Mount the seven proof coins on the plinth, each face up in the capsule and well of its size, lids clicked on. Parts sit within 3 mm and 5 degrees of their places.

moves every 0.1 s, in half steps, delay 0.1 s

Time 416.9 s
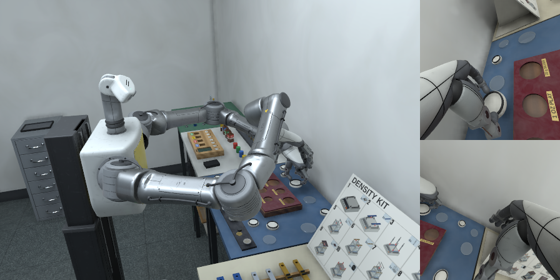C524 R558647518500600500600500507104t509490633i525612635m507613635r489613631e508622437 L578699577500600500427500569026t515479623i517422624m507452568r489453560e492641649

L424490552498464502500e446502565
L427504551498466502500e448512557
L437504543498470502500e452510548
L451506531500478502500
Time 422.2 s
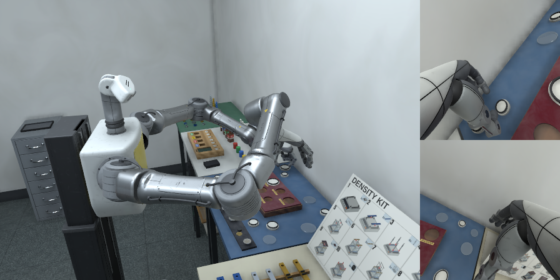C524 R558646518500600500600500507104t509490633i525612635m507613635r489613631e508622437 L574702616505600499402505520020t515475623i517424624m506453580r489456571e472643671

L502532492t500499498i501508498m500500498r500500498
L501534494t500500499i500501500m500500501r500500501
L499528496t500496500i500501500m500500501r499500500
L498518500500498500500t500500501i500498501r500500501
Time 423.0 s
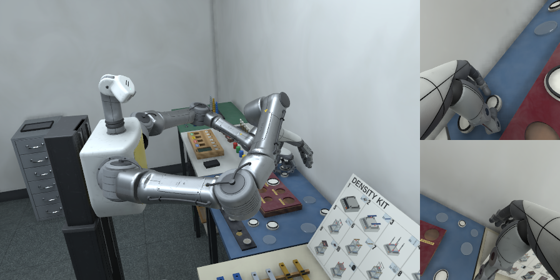C524 R558646518500600500600500507104t509490633i525612635m507613635r489613631e508622437 L574711615504600499402505520015t516472622i518428623m507453580r489456571e473649669

hold
L498498500t501496500i500503500
Lt501495500i500505500
hold
Lt500499500i500501500
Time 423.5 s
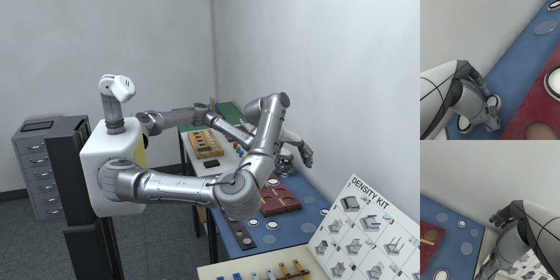C524 R558646518500600500600500507104t509490633i525612635m507613635r489613631e508622437 L574711615505600499402505520011t516469622i518430624m507453580r489456571e473649669

Lt500496499i500504498m500500499r500500499
Lt500493498i501507497m500500496r500500497
Lt500492497i501508496
Lt501491497i502509496m500500496r500500497
Lt501491497m500500497r500500497
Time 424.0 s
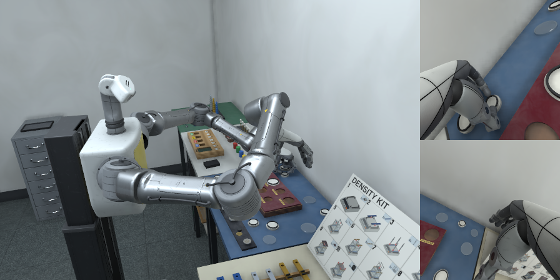C524 R558646518500600500600500507104t509490633i525612635m507613635r489613631e508622437 L574711615504600499402505520011t516469622i518430624m507453577r489456569e473649669

Lt501491498m500500497r500500497
Lt500491498m500500497r500500497
hold
Lt501491497m500500497r500499497
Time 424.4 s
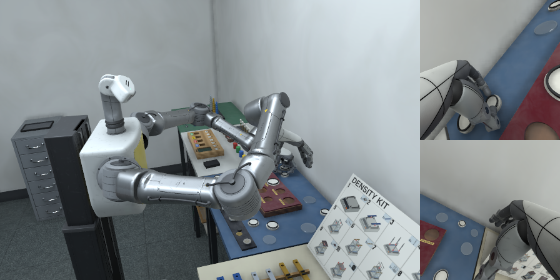C524 R558646518500600500600500507104t509490633i525612635m507613635r489613631e508622437 L574711615504600499402505520011t516469622i518430624m507453573r489456565e473649669

L498496500
Lt501491497m500499497r500499498
L498494500
L498492500t501491498m500499498r500499498
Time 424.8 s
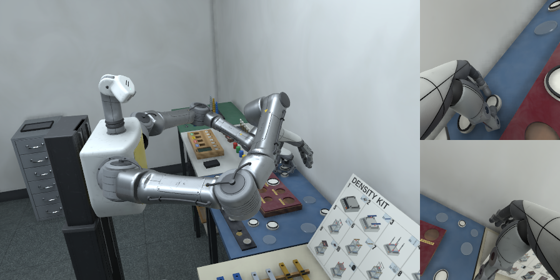C524 R558646518500600500600500507104t509490633i525612635m507613635r489613631e508622437 L574711615504600499402505520011t517469622i518430624m507453570r489455562e473649669

L498488500
L496486497
L496482497
L496476497
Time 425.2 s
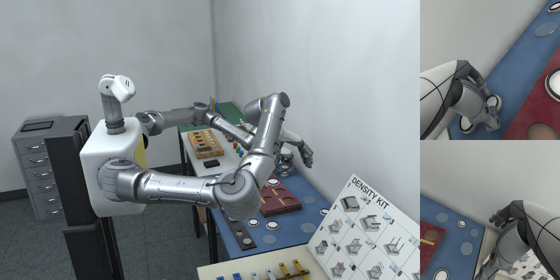C524 R558646518500600500600500507104t509490633i525612635m507613635r489613631e508622437 L574710615504600499402505520011t516469623i518430624m507452568r489454560e473648669

L495466495
L489458486500502500500
L478454467
L467454442500504500500e511476494
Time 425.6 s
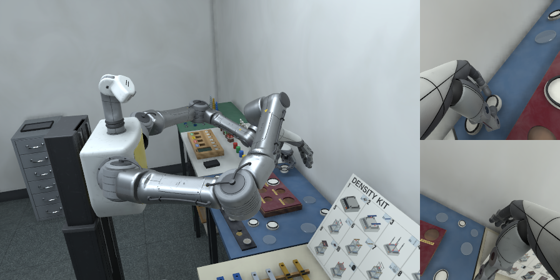C524 R558646518500600500600500507104t509490633i525612635m507613635r489613631e508622437 L573704613505600499402505520011t516469623i518430624m507452568r489454560e473645670

L457460418500504500500e517488487
L450472404500506500500e525500478
L447486398500506502500e525512476
L445496395498506502500e533516468
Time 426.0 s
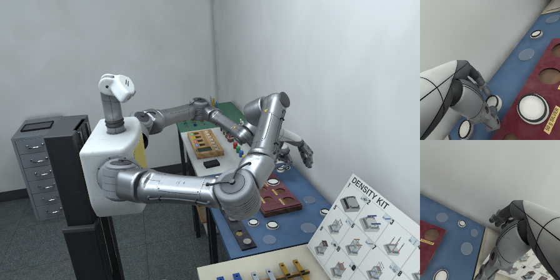C524 R558646518500600500600500507104t509490633i525612635m507613635r489613631e508622437 L566696599505600499403505523011t516469623i518430624m507452568r489454560e475642669

L445502395498506502500
L445504397500506500500
L446508400500506500500
L452510405
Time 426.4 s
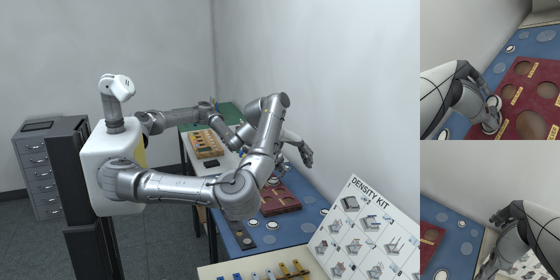C524 R558646518500600500600500507104t509490633i525612635m507613635r489613631e508622437 L555696578505600498404505527011t516469623i518430624m507452568r489454560e481646662

L460508423498504502500
L470506447e523512468
L480504467
L489502484500502500500
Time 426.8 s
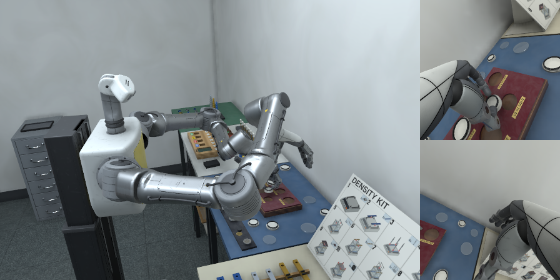C524 R558646518500600500600500507104t509490633i525612635m507613635r489613631e508622437 L547698561504600497404505529011t516469623i518430624m507452568r489454560e487651654

L494498491
hold
hold
hold
